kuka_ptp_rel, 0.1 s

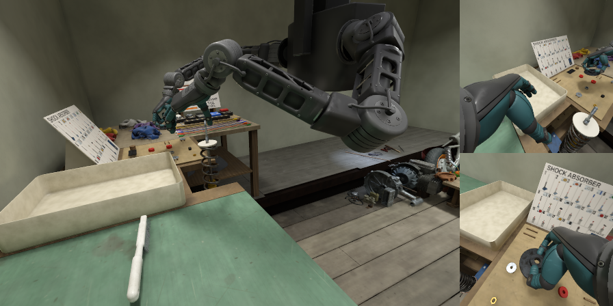R joints 101 56 -117 91 93 -41 39, 612 -277 970, -17 28 -94, 99 3 -17, 15, tips 18 26 107, 17 66 108, 6 45 63, -10 43 56. L joints 41 33 -29 102 64 -75 28, 576 110 1052, -16 -47 -87, -94 34 -1, 91, tips 15 6 124, 21 -99 125, 4 -100 125, -13 -99 121. Torso joints 372. Base. Camera 697 738 1182, -33 -88 -35, -93 37 -7

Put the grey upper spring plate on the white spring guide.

R: PTP_REL {A1 1.47, A2 -0.53, A3 0.11, A4 2.53, A5 -0.45, A6 -1.03, A7 1.93}
R: GRIP(0.0)
L: PTP_REL {A1 0.30, A2 -0.05, A3 0.02, A4 -0.04, A5 0.08, A6 -0.22, A7 0.11}
SET_torso({t1 -2.3})
